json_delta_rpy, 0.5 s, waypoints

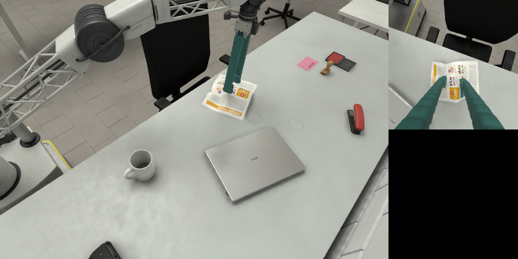R 505 1026 835, -1 0 -100, -23 97 0, 60. Camera 943 306 1535, -41 45 -79, 70 71 4

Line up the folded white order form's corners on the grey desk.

{"arm": {"position": {"x": 0.6, "y": 5.3, "z": -2.6}, "rotation": {"roll": -0.1, "pitch": 0.0, "yaw": 7.5}}}
